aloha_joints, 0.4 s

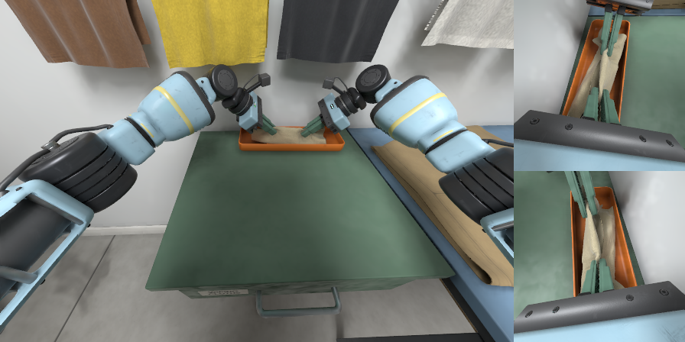R joints 118 24 -62 46 104 -80 -78, 728 -159 845, 12 67 -73, 98 3 19, 3. L joints 121 6 -71 46 100 -64 -61, 722 -49 859, 20 -67 -71, -97 -2 -25, 7. Torso joints 249. Base. Head 0 45. Camera 243 0 1151, 71 0 -71, 0 -100 0
[2.117, 0.099, -1.236, 0.806, 1.750, -1.111, -1.060, 0.06, 2.052, 0.417, -1.080, 0.798, 1.818, -1.401, -1.366, 0.03, 0.249, 0.000, 0.000, 0.000, -0.002, 0.785]

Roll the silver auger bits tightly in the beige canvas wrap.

[2.119, 0.134, -1.243, 0.891, 1.714, -1.072, -1.027, 0.06, 2.032, 0.473, -1.064, 0.922, 1.798, -1.340, -1.349, 0.01, 0.249, 0.000, 0.000, 0.000, -0.003, 0.783]
